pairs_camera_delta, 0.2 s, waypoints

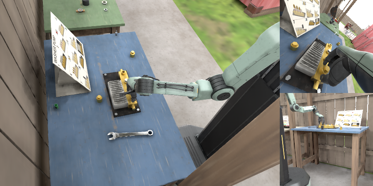R -43 13 1096, -10 60 80, -19 -80 57, 35, tips 19 28 149, 31 82 150, 7 82 149, -14 52 67. Base. Camera 1817, 11 -59 -80

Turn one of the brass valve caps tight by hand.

position x=-1 y=+0 z=+0 rotation rx=+2.4 ry=-11.7 rz=-15.0 grip=+1 thumb thumb_x=+0 thumb_y=+0 thumb_z=+0 index index_x=+0 index_y=+1 index_z=+0 middle middle_x=+1 middle_y=+1 middle_z=+1 ring ring_x=+0 ring_y=-2 ring_z=+6 | base forward=+0 left=+0 turn_left=+0.0
